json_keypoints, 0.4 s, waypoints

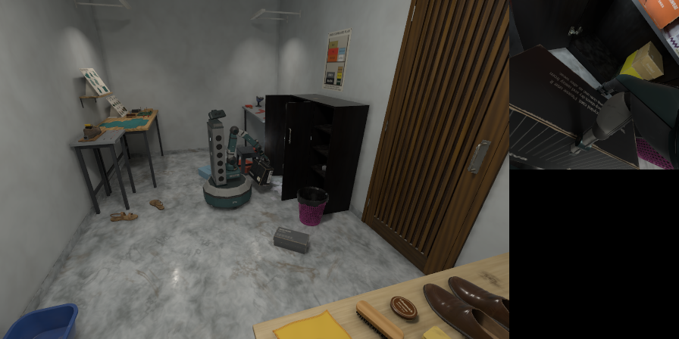R 460 -2 380, -17 1 -98, 98 -4 -17, 96, tips 15 -16 121, 21 109 123, 4 107 126. Base. Camera -604 -2359 1460, 34 85 -41, 93 -37 0
{"arm": {"points": [481.2, -2.9, 497.9, 403.3, 0.5, 389.8, 517.4, -4.4, 369.6], "thumb": [15.3, -16.3, 121.4], "index": [20.7, 109.0, 122.7], "middle": [4.3, 107.3, 125.6]}, "base": [0.0, 0.0, 0.000]}

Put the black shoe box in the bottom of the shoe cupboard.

{"arm": {"points": [477.8, -48.2, 498.5, 401.6, -36.6, 390.2, 513.0, -53.4, 370.4], "thumb": [12.3, 11.8, 124.4], "index": [19.0, 76.0, 128.8], "middle": [5.5, 83.6, 126.5]}}
